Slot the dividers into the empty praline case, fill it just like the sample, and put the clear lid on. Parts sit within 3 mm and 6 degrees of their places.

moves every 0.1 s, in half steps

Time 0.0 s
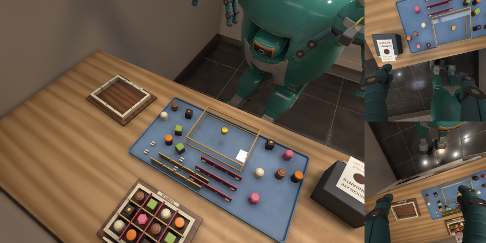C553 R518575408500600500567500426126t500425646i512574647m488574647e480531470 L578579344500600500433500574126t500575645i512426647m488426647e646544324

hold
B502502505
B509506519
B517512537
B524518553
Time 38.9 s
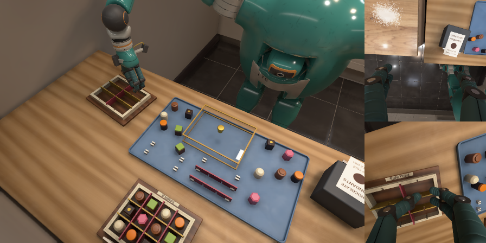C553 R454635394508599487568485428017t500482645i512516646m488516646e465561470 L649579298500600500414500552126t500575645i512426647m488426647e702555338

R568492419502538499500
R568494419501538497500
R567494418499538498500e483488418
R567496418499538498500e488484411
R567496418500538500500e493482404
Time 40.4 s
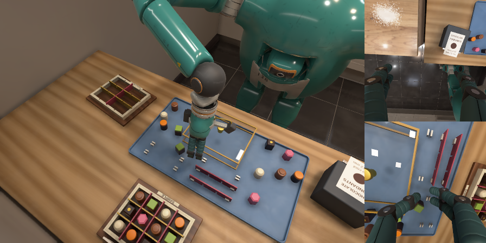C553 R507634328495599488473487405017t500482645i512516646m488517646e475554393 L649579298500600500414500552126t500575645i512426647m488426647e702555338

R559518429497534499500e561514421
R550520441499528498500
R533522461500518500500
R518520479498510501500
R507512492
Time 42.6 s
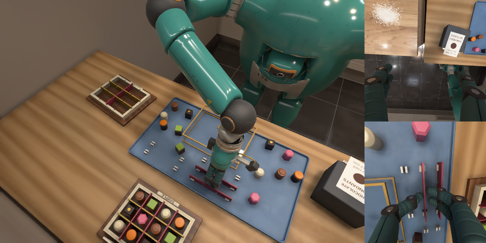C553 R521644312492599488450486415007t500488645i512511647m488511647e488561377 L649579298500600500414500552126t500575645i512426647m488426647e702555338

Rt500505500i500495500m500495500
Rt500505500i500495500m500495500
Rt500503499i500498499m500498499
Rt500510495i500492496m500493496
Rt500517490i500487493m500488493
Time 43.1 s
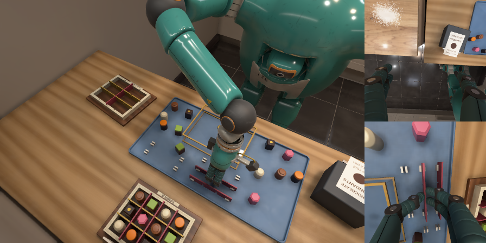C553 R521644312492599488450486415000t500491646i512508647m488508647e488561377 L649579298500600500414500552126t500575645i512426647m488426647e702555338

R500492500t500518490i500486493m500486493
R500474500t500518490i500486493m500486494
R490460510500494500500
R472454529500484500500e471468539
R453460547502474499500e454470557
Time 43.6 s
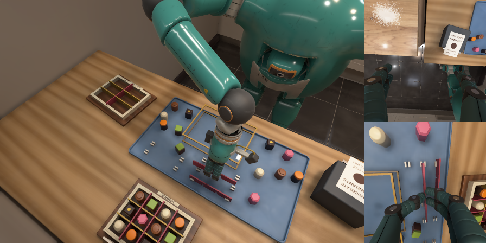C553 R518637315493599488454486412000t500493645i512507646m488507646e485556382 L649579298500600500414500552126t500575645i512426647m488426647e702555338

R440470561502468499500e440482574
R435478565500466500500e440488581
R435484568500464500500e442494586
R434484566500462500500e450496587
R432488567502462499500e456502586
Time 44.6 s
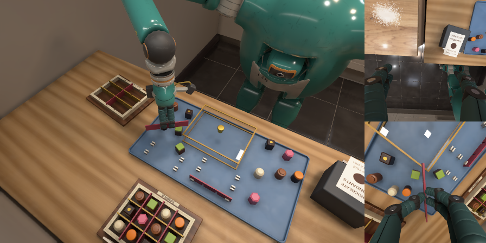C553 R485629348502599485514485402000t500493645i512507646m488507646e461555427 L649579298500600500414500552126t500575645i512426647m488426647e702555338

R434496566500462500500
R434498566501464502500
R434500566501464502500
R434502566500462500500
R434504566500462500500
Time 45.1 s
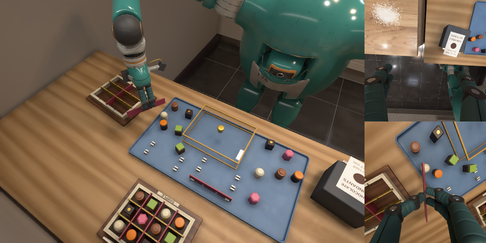C553 R468628366506599487546486412000t500493645i512507646m488507646e460559448 L649579298500600500414500552126t500575645i512426647m488426647e702555338

R434506566501462502500
R434508566501462502500
R439512563502466499500
R444518556502470499500
R457522542500476500500
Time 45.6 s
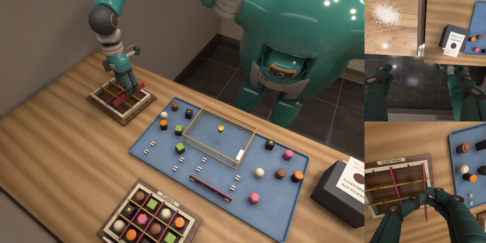C553 R449631385511599490574486434000t500493645i512507646m488507646e462561461 L649579298500600500414500552126t500575645i512426647m488426647e702555338

R475522525500484500500
R489516513501492502500
R496508505
hold
hold
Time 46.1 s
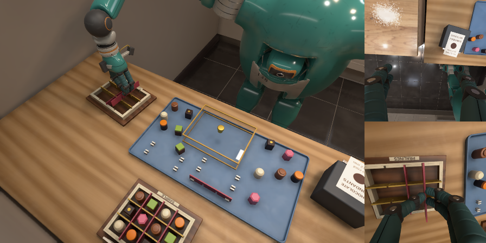C553 R445635388511599491579486440000t500493645i512507646m488507646e462561462 L649579298500600500414500552126t500575645i512426647m488426647e702555338

hold
R501502497498500501500
R502504495496500502500
R503506496
R502508499
R500506500
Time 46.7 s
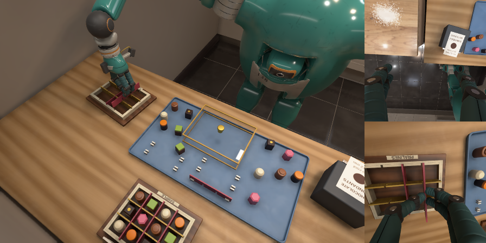C553 R446636388510599490579486440000t500493645i512507646m488507646e462561462 L649579298500600500414500552126t500575645i512426647m488426647e702555338

hold
hold
hold
R500500500498502501500
R500500500495502503500
R500502500
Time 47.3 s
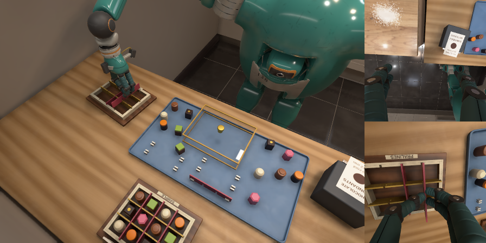C553 R446636388509599488578486439000t500493645i512507646m488507646e462561463 L649579298500600500414500552126t500575645i512426647m488426647e702555338

R500506500
R500510500
R500512500
R500512500
R500512500
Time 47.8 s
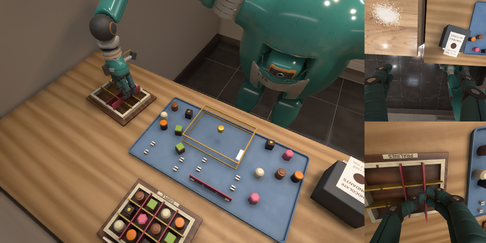C553 R446639388509599487578485439000t500493645i512507646m488507646e462562463 L649579298500600500414500552126t500575645i512426647m488426647e702555338

R500512500
R500512500
R500510500
R500500500
hold
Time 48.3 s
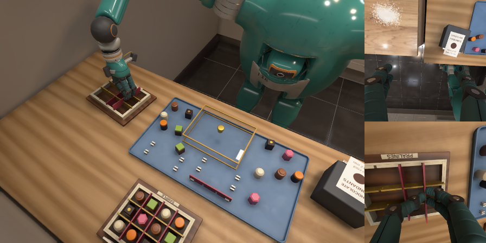C553 R446640388508599487578486439000t500493645i512507646m488507646e462562463 L649579298500600500414500552126t500575645i512426647m488426647e702555338

hold
hold
hold
hold
hold
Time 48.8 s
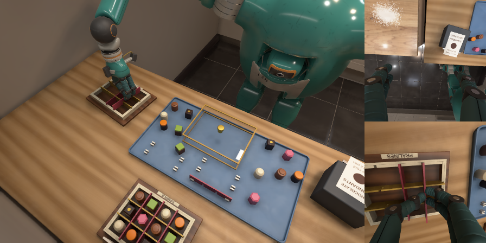C553 R446640388509599487578485439000t500493645i512507646m488507646e462562463 L649579298500600500414500552126t500575645i512426647m488426647e702555338

R501502502
R502502504
R501502502
R498502496
hold
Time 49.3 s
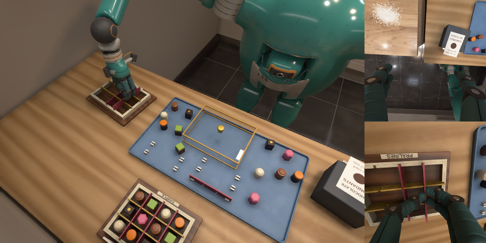C553 R446641388509599487578485439000t500493645i512507646m488507646e462562463 L649579298500600500414500552126t500575645i512426647m488426647e702555338

R500500500
R499500503
R497500504
R500500500
R504500498
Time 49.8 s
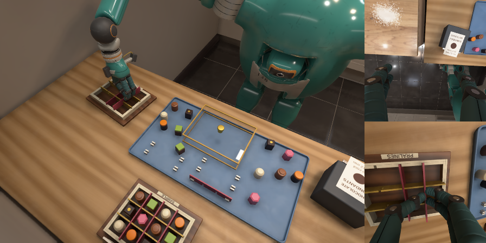C553 R446641388509599487578485439000t500493645i512507646m488507646e462562463 L649579298500600500414500552126t500575645i512426647m488426647e702555338

hold
R500500500
R498502501
hold
R500502500
hold
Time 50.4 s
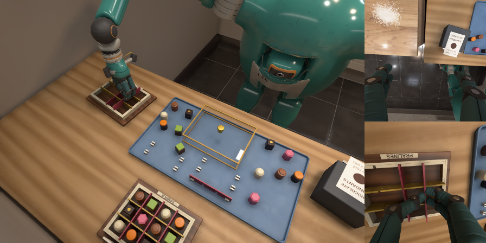C553 R446641388509599487578485439000t500493645i512507646m488507646e462562463 L649579298500600500414500552126t500575645i512426647m488426647e702555338

hold
Rt500515492i500487494
Rt500507497i500494498m500494498
Rt500499500i500501500m500501500
Rt500498500i500502500m500502500
Rt500498500i500503500m500503500
Rt500497500i500504500m500504500
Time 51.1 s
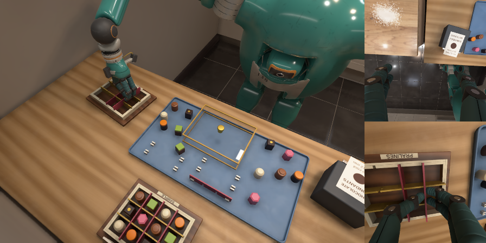C553 R446641388509599487578485439003t500490645i512509646m488509646e462562463 L649579298500600500414500552126t500575645i512426647m488426647e702555338

Rt500495500i500505500m500505500
Rt500495500
Ri500503500m500503500
hold
Rt500499500
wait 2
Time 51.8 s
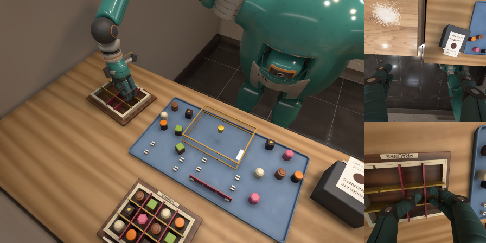C553 R446641388509599487578485439013t500484645i512515646m488515647e462562463 L649579298500600500414500552126t500575645i512426647m488426647e702555338

R500488500t500498500i500502500m500502500
R503476496500502500500
R516470480500510500500
R533472461500520500500
R550480441500528500500
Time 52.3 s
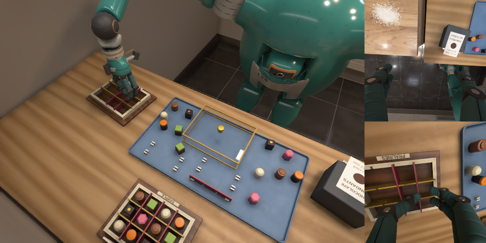C553 R448636385508599487575485435017t500482645i512516646m488516647e462561462 L649579299500600500414500552126t500575645i512426647m488426647e702555338

R558488431502534499500
R562492427502536499500
R562494425500536500500
R562496427500538500500e492494427
R562498427499538498500e496492422
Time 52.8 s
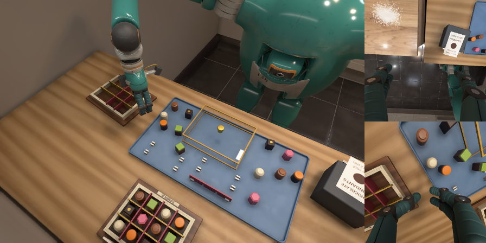C553 R465634365503599486548486413017t500482645i512516646m488517647e459561445 L649579298500600500414500552126t500575645i512426647m488426647e702555338

R562498427499536498500
R562500427501536497500
R562500425500538500500
R562502427500538500500
R562502427499538498500e520496412
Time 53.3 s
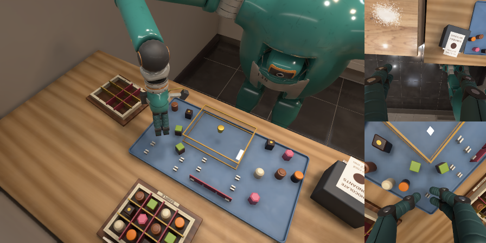C553 R482634345499599486517487402017t500482645i512516646m488517647e460561422 L649579298500600500414500552126t500575645i512426647m488426647e702555337

R562502427499536498500e527492412
R562504427499536498500
R562506427499538498500
R562506427499538498500
R562508427499536498500
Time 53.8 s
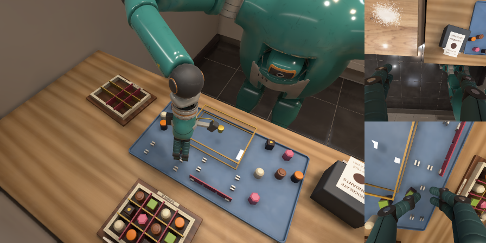C553 R497635327496599487486486402017t500482645i512516646m488517647e470561398 L649579298500600500414500552126t500575645i512426647m488426647e702555337

R562510427499536498500e556504419
R561510428499536498500
R554512436498532501500
R545514445498526501500
R532518462497518499500
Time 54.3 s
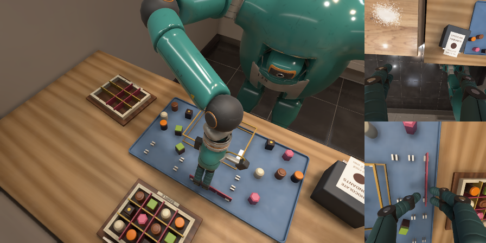C553 R514638308493599489454487412017t500482645i512516646m488517647e485564379 L649579298500600500414500552126t500575645i512426647m488426647e702556337

R520518478499512498500
R509510491
hold
hold
R498504501
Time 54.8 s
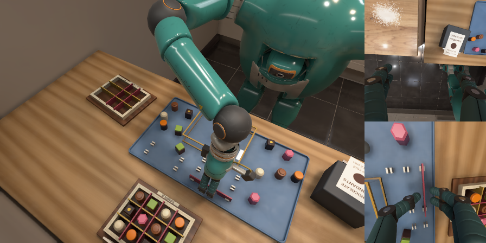C553 R516640305493599489449487415017t500482645i512516646m488517647e488566376 L649579298500600500414500552126t500575645i512426647m488426647e702556337

R498508501
R500514500
R500518500
R500516500
R500512500
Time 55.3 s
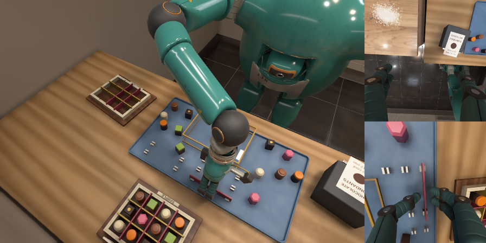C553 R516644305493599489449487415017t500482645i512516646m488517647e488568375 L649579298500600500414500552126t500575645i512426647m488426647e702556337

hold
hold
hold
Rt500505500i500495500m500495500
hold
Rt500505500m500495500
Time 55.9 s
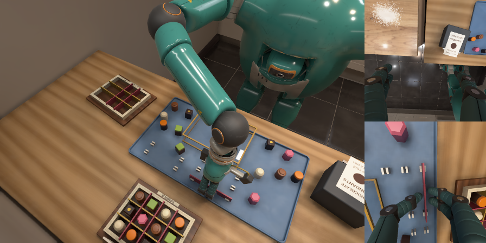C553 R516644305493599489449487415011t500486645i512514647m488514647e488568375 L649579298500600500414500552126t500575645i512426647m488426647e702556337

Rt500505500i500495500m500495500
Rt500505500i500495500m500495500
Rt500505500i500495500m500495500
Rt500505500i500495500m500495500
Rt500503499i500498499m500497499
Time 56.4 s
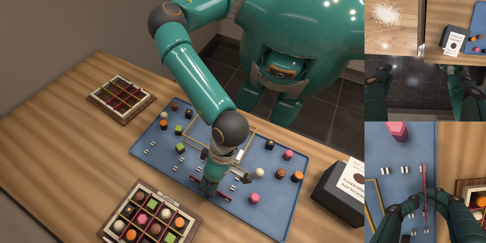C553 R516644305493599489449487415000t500491646i512508647m488508647e488568375 L649579298500600500414500552126t500575645i512426647m488426647e702556337

Rt500510495i500492496m500492496
Rt500516490i500487493m500487493
R500492500t500518490i500486493m500486493
R500474500t500518490i500486493m500486493
R489460513498494501500e488470516
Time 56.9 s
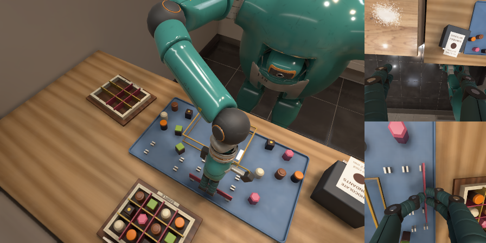C553 R516641305493599488450486415000t500493645i512507646m488507646e488567376 L649579298500600500414500552126t500575645i512426647m488426647e702556337

R467456536498484501500e464466538
R446462559500476500500e442472564
R431474574502470499500e431482581
R426480582502466499500e432484592
R424484583500464500500e438486598
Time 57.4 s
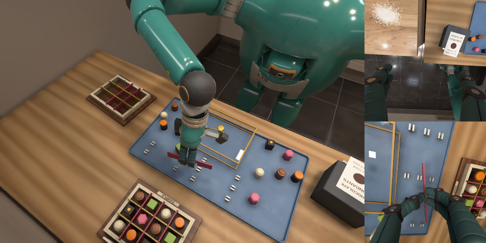C553 R500633323496599486473486405000t500493645i512507646m488507646e473560393 L649579298500600501414500552126t500575645i512426647m488426647e702555337

R423488584500462500500
R423490584501462502500
R424496585503464501500
R424494585502464499500
R424496585502464499500
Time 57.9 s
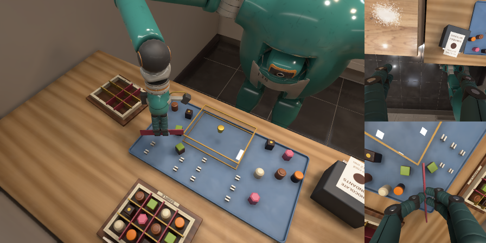C553 R479631345501599486507486401000t500493645i512507646m488507646e460560421 L649579298500600500414500552126t500575645i512426647m488426647e702555338

R424496585500464500500e488498598
R424498585501464502500e495498594
R423496584500462500500e500500591
R423498584502462499500
R423500584502462499500
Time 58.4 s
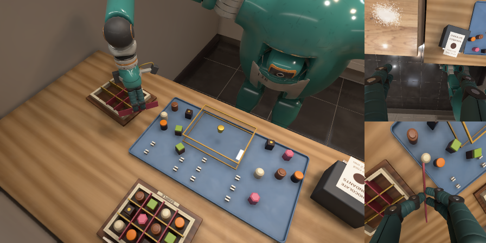C553 R459630368506599487539485409000t500493645i512507646m488507646e459560447 L649579298500600500414500552126t500575645i512426647m488426647e702555338

R424504585501462502500
R424504585501464502500
R424504585500464500500
R424506583500462500500
R427510579501464502500
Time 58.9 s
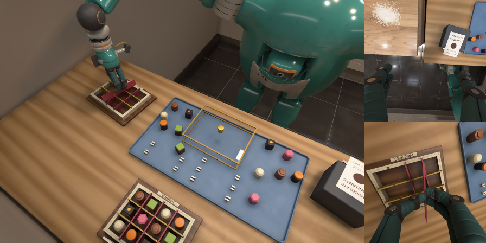C553 R439631390509599489567485427000t500493645i512507646m488507646e462561463 L649579298500600500414500552126t500575645i512426647m488426647e702555338

R435512572501468502500
R449514557500474500500
R467516536500482500500
R483512519
R492506507501496502500
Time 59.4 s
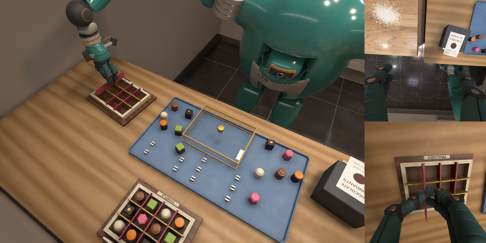C553 R429634402511599490578485439000t500493645i512507646m488507646e463561467 L649579298500600500414500552126t500575645i512426647m488426647e702555338

hold
hold
hold
R503504496501500502500
R506510494502500504500
R504510495502500504500
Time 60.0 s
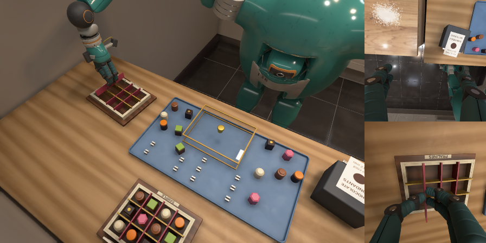C553 R429636401509599491579487440000t500493645i512507646m488507646e463562466 L649579298500600500414500552126t500575645i512426647m488426647e702555338

R501506497
hold
hold
hold
R500502500
R500506500
